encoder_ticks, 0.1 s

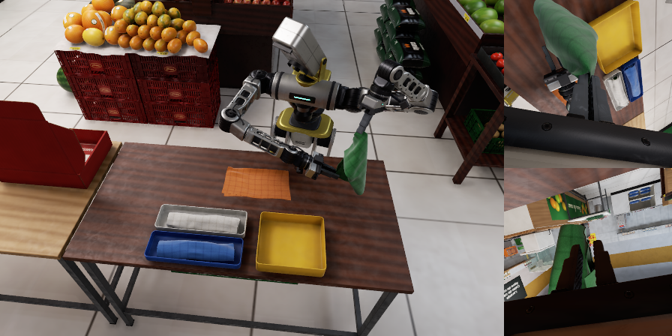R joints 88 9 -104 94 -20 9 -75, 374 223 146, -8 95 -29, -100 -8 0, 16. L joints 137 58 -89 96 -65 105 112, 398 266 411, 35 -18 -92, 84 -37 39, 3. Torso joints 339. Base. Camera 1373 213 1159, -65 -23 -72, -34 94 0
3051,2155,863,3117,1820,2156,1190,16,3611,2706,1038,3136,1314,3243,3322,3,339,0,0,2048

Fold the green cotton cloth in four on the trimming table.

3051,2155,864,3117,1820,2156,1190,8,3612,2706,1038,3136,1314,3243,3323,1,339,0,0,2048
